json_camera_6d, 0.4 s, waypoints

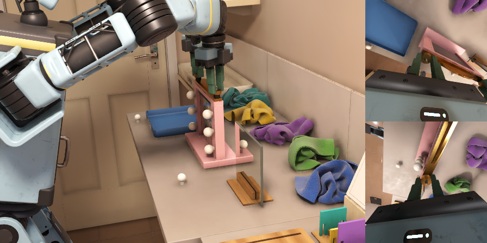R 95 -95 1287, 8 94 33, 68 -29 67, 25. L 50 -161 1486, 7 94 33, 45 27 -85, 24. Base. Camera 586, -6 -94 -33
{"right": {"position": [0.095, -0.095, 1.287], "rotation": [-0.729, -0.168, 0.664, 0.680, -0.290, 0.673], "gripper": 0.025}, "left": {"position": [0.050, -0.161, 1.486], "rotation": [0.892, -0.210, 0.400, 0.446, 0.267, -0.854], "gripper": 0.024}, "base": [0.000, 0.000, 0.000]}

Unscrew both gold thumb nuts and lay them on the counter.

{"right": {"position": [0.095, -0.095, 1.289], "rotation": [-0.976, 0.136, -0.168, -0.203, -0.313, 0.928], "gripper": 0.000}, "left": {"position": [0.050, -0.161, 1.486], "rotation": [0.151, -0.336, 0.930, 0.986, -0.014, -0.166], "gripper": 0.001}, "base": [0.000, 0.000, 0.000]}
